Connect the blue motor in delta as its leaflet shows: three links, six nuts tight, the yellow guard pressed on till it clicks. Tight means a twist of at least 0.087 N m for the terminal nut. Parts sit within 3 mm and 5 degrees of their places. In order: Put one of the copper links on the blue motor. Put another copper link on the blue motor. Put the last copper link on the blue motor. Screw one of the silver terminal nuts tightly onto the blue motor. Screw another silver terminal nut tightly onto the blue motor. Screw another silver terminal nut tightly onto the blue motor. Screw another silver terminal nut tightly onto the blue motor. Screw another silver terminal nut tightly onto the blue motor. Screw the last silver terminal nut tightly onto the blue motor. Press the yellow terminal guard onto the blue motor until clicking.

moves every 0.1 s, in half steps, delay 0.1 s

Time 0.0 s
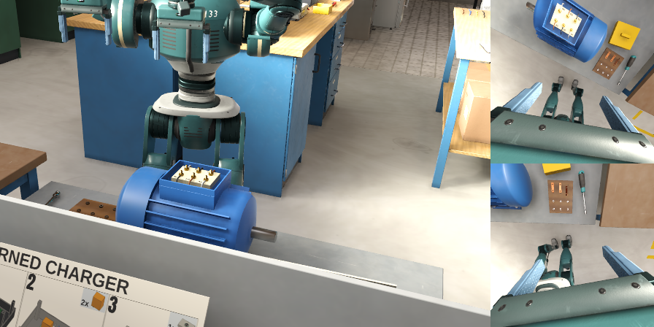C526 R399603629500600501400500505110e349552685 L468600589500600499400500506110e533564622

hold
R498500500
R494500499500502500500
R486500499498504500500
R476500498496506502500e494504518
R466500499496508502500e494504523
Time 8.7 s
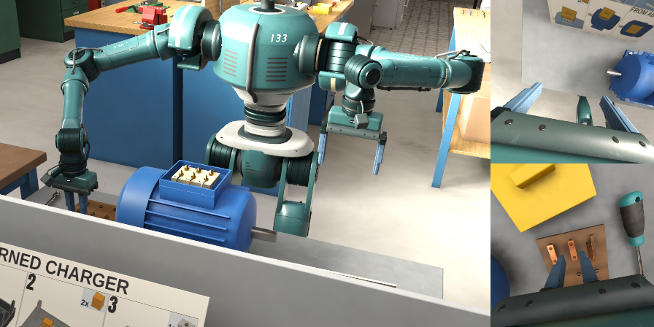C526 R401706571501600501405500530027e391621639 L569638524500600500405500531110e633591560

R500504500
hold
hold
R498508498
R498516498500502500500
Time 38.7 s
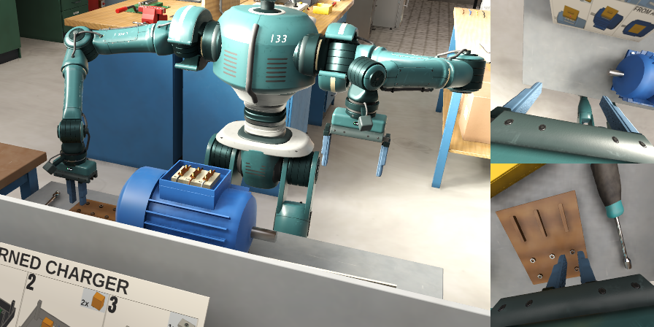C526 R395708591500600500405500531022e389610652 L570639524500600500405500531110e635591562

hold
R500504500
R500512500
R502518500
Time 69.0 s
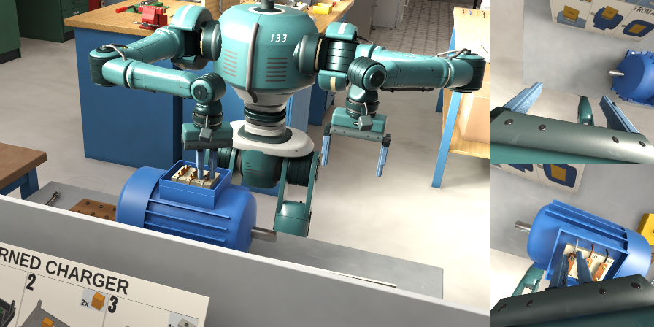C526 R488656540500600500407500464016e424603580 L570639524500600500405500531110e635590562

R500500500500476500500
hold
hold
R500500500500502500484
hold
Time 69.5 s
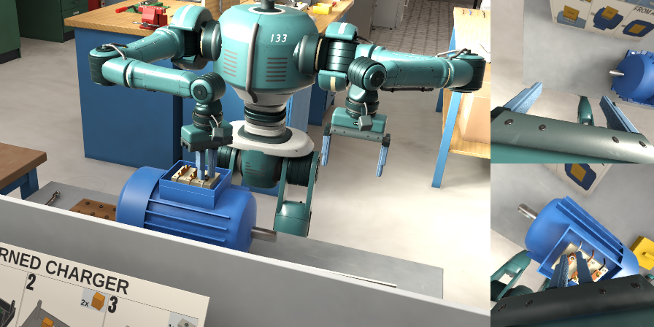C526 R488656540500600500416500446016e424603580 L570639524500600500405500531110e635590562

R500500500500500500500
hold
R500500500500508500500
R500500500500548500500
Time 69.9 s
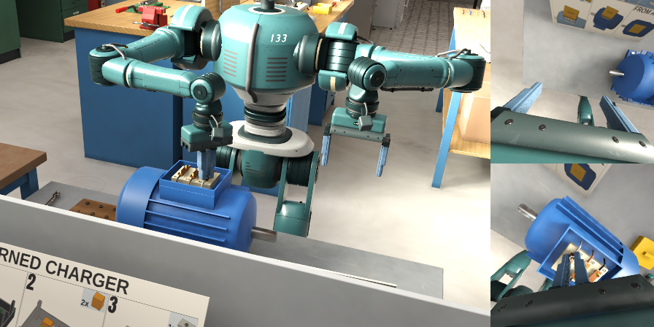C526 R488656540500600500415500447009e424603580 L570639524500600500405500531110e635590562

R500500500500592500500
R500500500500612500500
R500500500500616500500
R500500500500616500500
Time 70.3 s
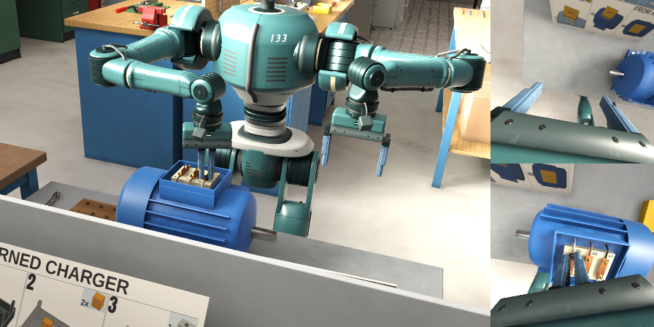C526 R488656540500600500400500500009e424604580 L570639524500600500405500531110e635590562

R500500500500616500500
R500500500500616500500
R500500500500616500500
R500500500500616500500
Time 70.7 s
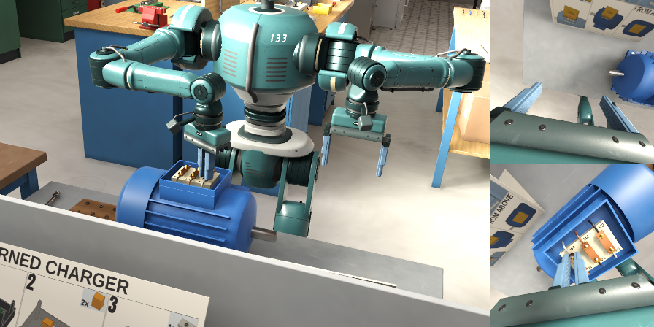C526 R488656540500600500445500583009e424605580 L570639524500600500405500531110e635590562

R500500500500618500500
R500500500500618500500
R500500500500616500500
R500500500500616500500
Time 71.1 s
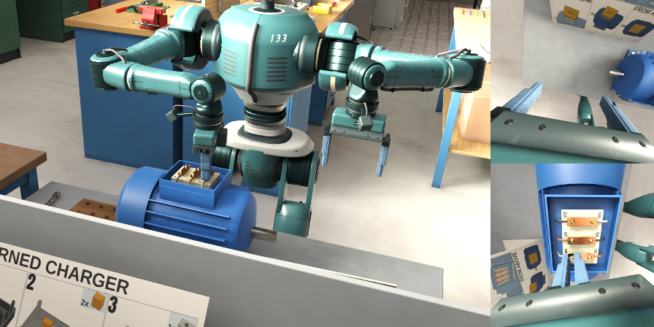C526 R488656540500600501518499598009e424606580 L570639524500600500405500531110e635590562

R500502500500616500500
R500502500500616500500
R500502500500616500500
R500502500500616500500
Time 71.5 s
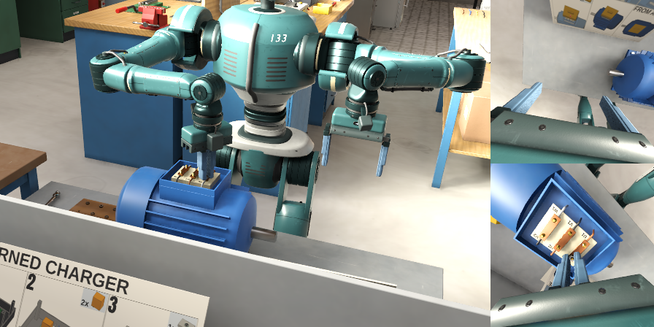C526 R488656540500600501587499550009e424607580 L570639524500600500405500531110e635590562

R500502500500616502500
R500502500500618502500
R500502500500618500500
R500502500500616500500
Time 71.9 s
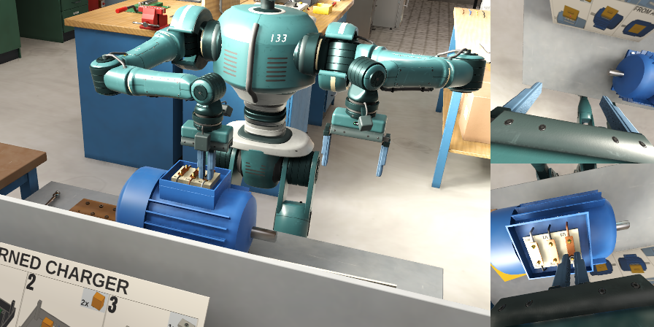C526 R488656540500600501594500465009e425609580 L570639524500600500405500531110e635590562

R500502500500616500500
R500502500500616500500
R500502500500610500500
R500502500500570500500
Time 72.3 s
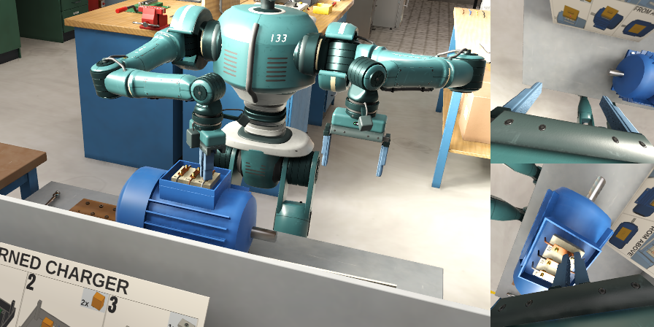C526 R488656540500600500535500406010e425611580 L570639524500600500405500531110e635590562

R500502500500526500500
hold
hold
R500502502500500500510
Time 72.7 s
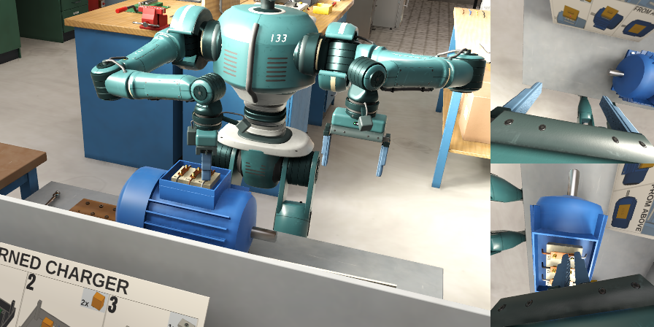C526 R488656540500600500504500400010e425612580 L570639524500600500405500531110e635590562

R500502502500500500507
hold
hold
R498498498
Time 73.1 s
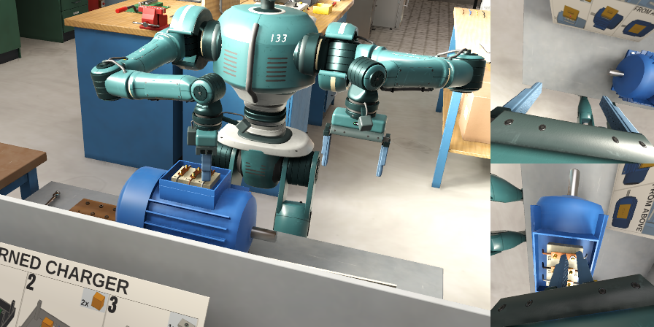C526 R488656541500600500504500400017e425612580 L570639524500600500405500531110e635590562

R498488500
R496476504500496500500
R476470516500470500500
R453472531500442500500e453466527
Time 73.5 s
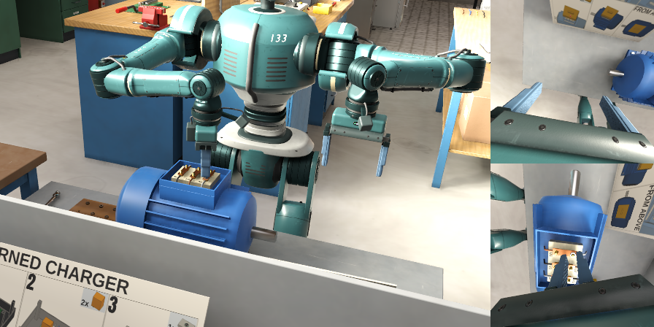C526 R487653541500600500508500400017e425611580 L570639524500600500405500531110e635590562

R431480543500420500500e431462547
R420486552500406500500e427482561
R418490554502400500500e431492567
R418490554502400500503
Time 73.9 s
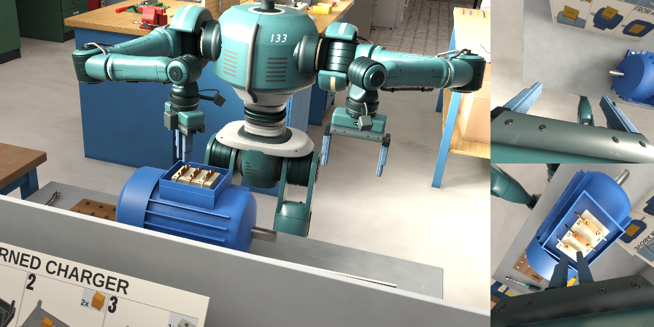C526 R470649552500600500572500430017e408605594 L570639524500600500405500531110e635591562

R416490554500400500500
R416490554500398500500
R416492554502398500500
R418492554502400502500
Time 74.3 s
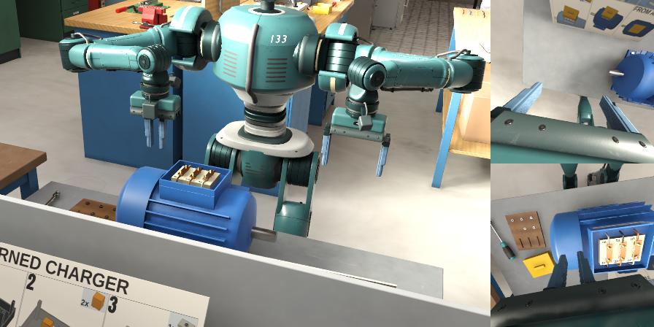C526 R451647564501600500600500498020e395604612 L570639524500600500405500531110e635591562

R420498552500400502500
R423506548500400500500
R427518545500400500500
R431528541502398500500
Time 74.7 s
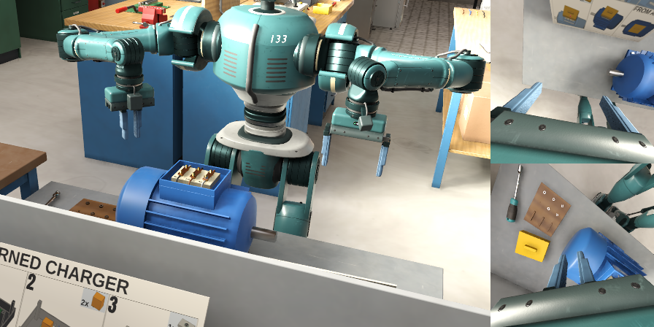C526 R436647573500600500581500559020e390604628 L570639524500600500405500531110e635591562

R436540538502398500500e492494582
R440552532500400500503
R445568527500400502500
R451582523500400502500
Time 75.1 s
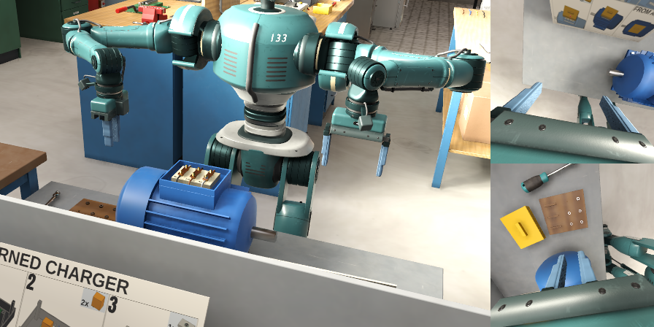C526 R421659582500600500509500600023e388603649 L570639524500600500405500531110e635590562

R458590518500404500500
R462596514500408500500
R465598512500410500500
R467598513500410500500
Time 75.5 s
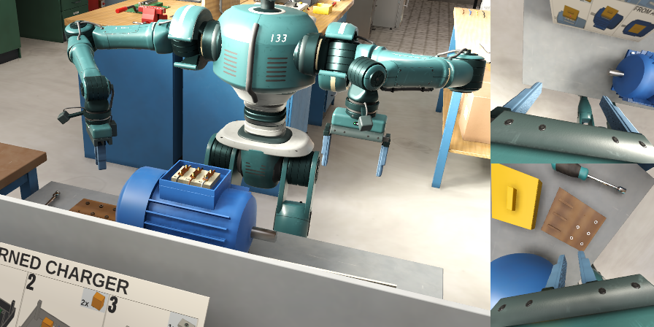C526 R414677585500600500450500587023e388605653 L570639524500600500405500531110e635590562

R467598511500412500500
R469596511498416500500
R477588508498438500500
R487576505500466502500e501518474
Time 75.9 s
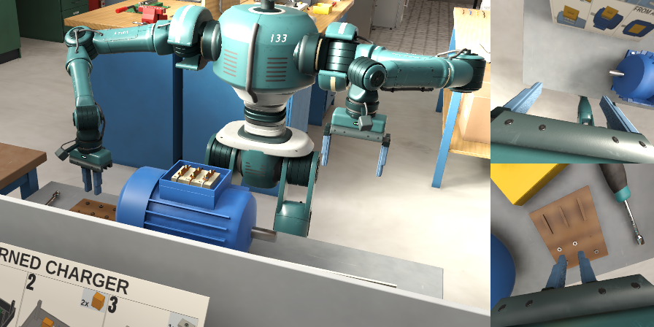C526 R407698587501600500409501541023e389609652 L570639524500600500405500531110e635590562

R496554502500486502500e500512476
R498532498e501512488
R500516500
R500506500
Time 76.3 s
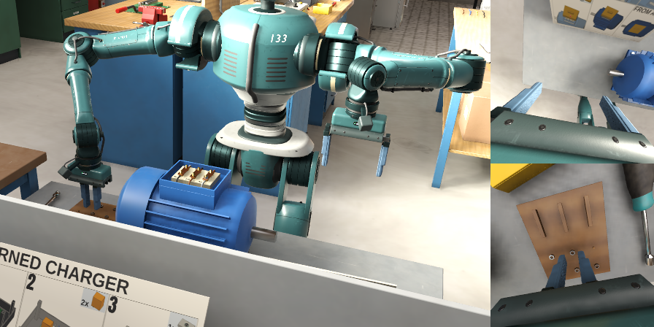C526 R406709587500600500405500531023e389613648 L570639524500600500405500531110e635591562

hold
hold
R500504500
R500510500
R500516500
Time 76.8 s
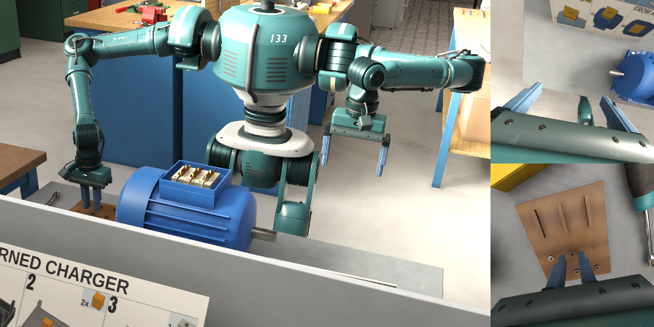C526 R406710587500600500405500532023e389614648 L570639524500600500405500531110e635591562

R500518500500498500500
R500518500
R500514500
hold
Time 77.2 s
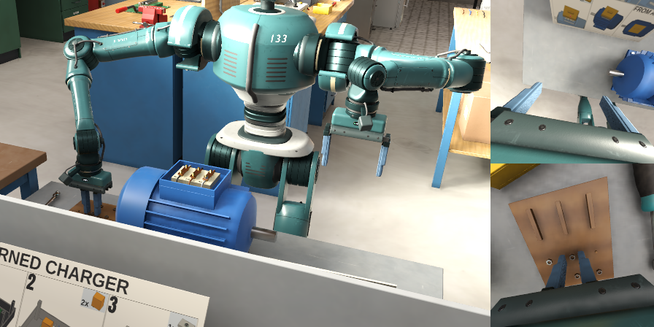C526 R406714587500600500405500531023e390615646 L570639524500600500405500531110e635591562

R500502500
R500500500500500500477
hold
hold
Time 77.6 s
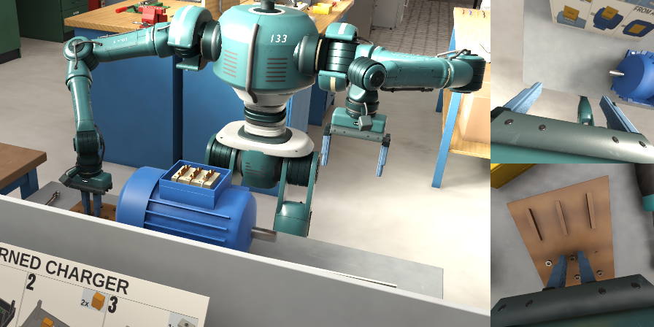C526 R406714587500600500405500531013e390615646 L570639524500600500405500531110e635591562

hold
hold
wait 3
R500488500
R502472500
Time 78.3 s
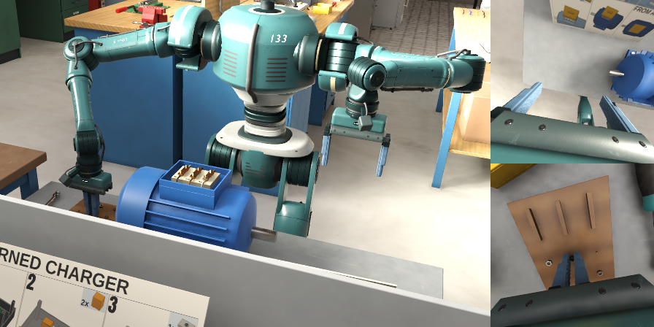C526 R406714587500600500405500531009e390615646 L570639524500600500405500531110e635591562

R504446498
R508426497500496500500
R519410494500492500500
R529402491502490500500
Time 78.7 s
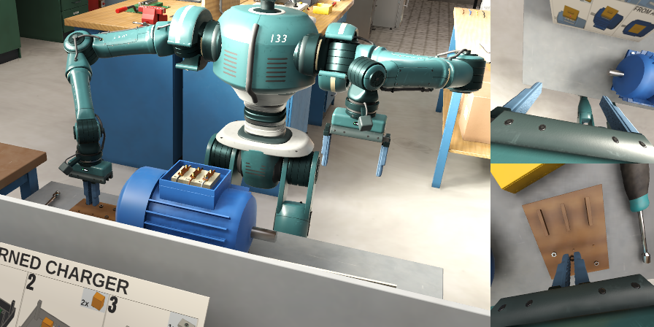C526 R407701587500600500404500529009e389609651 L570639524500600500405500531110e635591562

R531398489502488500500
R531398489500488500500
R533396489500488498500
R533396489502486498500
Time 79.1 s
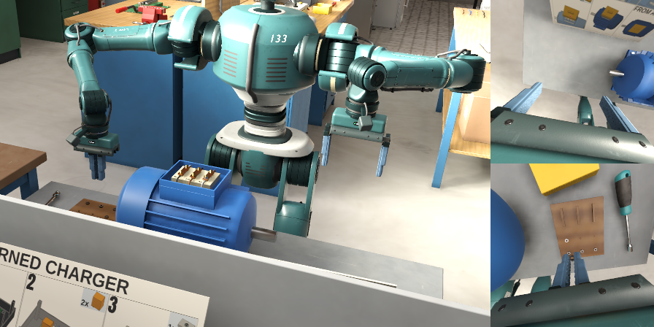C526 R413681585500600500402500521009e388606653 L570639524500600500405500531110e635591562

R538400486502486500500
R546404481500486500500
R559412474500484498500e498488443
R570424467500482498500e500488426
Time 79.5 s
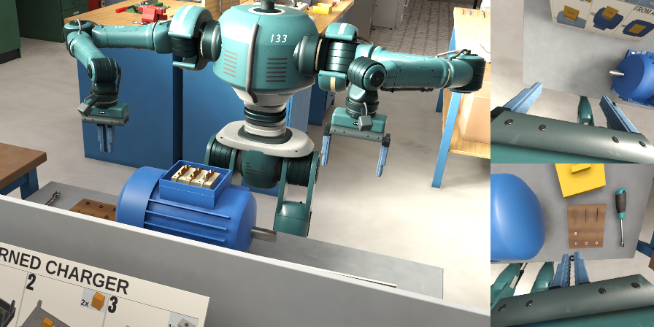C526 R422659582500600500401500511009e388603649 L570639524500600500405500531110e635591562

R580442460500482500500
R591460457502482500500
R595476451500482500500
R598490450500482498500
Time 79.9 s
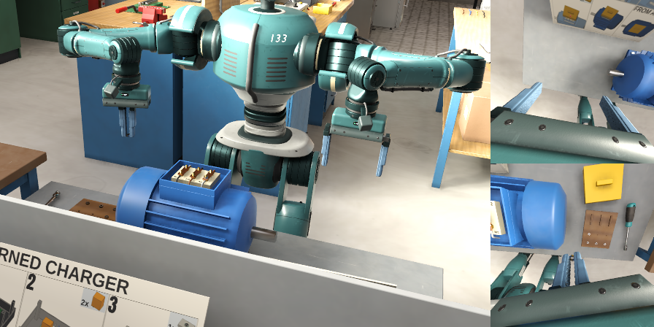C526 R439646574500600500400500498009e389602630 L570639524500600500405500531110e635590562

R598500450500482498500
R598504450500482500500e553500395
R598506450498482500500e560496402 Le500500500
R600506450498484500500
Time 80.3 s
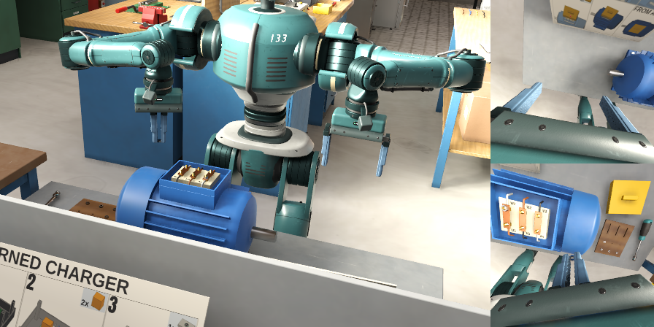C526 R460645563500600501401500484009e399603605 L570639524500600500405500531110e635590562

R598508450498484498500
R596506449498484498500
R585514458500484500500
R568522465500488500500
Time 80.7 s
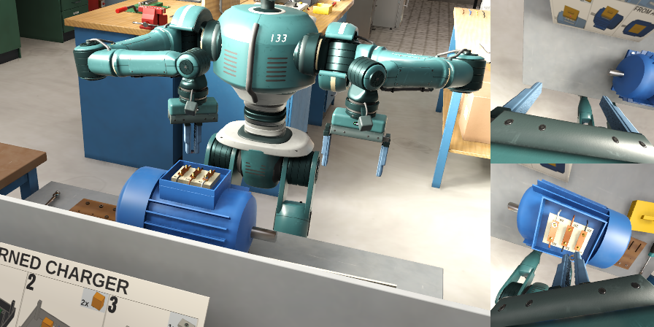C526 R481647553500600500404500472009e415603586 L570639524500600500405500531110e635590562

R538528480498494498500
R511528493
R500518500
R498506500500500500500
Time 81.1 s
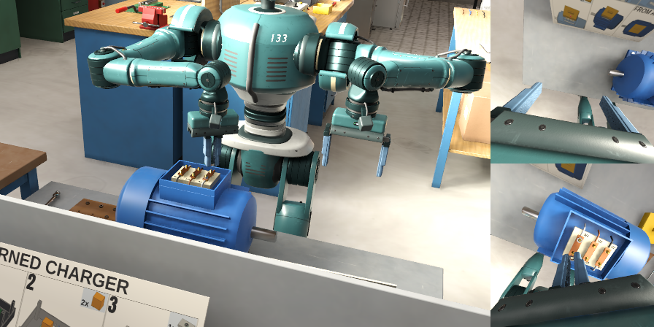C526 R491652548500600500406500466009e423605581 L570639524500600500405500531110e635590562

hold
hold
hold
R500504502
R500510502
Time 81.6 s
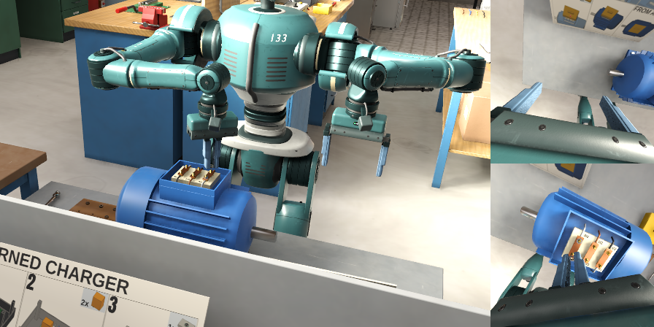C526 R490653548500600500406500466009e423606581 L570639524500600500405500531110e635590562

R500512500
R500510500
R500508500
R500506500500508500500
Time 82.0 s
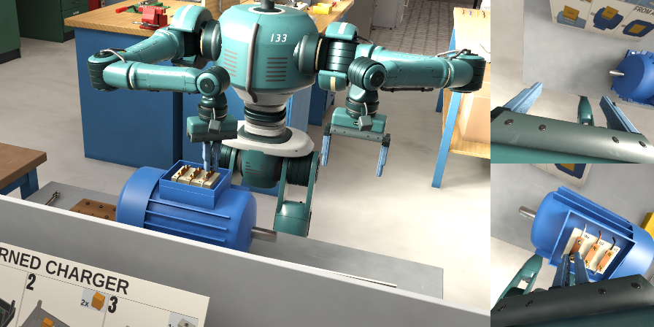C526 R490655548500600500406500466009e423607581 L570639524500600500405500531110e635590562

R500502500500548500500
R500502500500594500500
R498502500500614500500
R498502500500618500500
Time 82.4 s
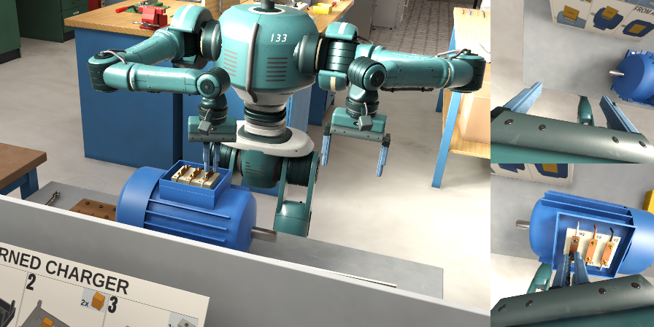C526 R490655548500600500400500502009e423608581 L570639524500600500405500531110e635590562

R498502502500620500500
R498502502500620500500
R498502502500620500500
R498502502500620500500
